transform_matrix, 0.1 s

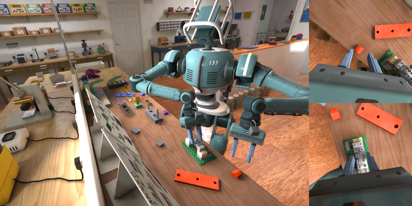R 396 92 75, 23 34 -91, 86 -52 2, 36. L 427 285 98, 32 0 -95, 1 -100 0, 43. Base. Camera 983 290 583, -72 -53 -45, -57 82 -6
right matrix: 0.465 0.855 0.229 0.396 0.785 -0.518 0.340 0.092 0.409 0.022 -0.912 0.075; gripper: 0.036
left matrix: 0.946 0.006 0.323 0.427 0.007 -1.000 -0.002 0.285 0.323 0.004 -0.946 0.098; gripper: 0.043
base: 0.000 0.000 0.000

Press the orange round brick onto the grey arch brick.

right matrix: 0.487 0.839 0.243 0.396 0.766 -0.544 0.342 0.079 0.419 0.019 -0.908 0.114
left matrix: 0.946 0.006 0.324 0.426 0.007 -1.000 -0.002 0.285 0.323 0.004 -0.946 0.097
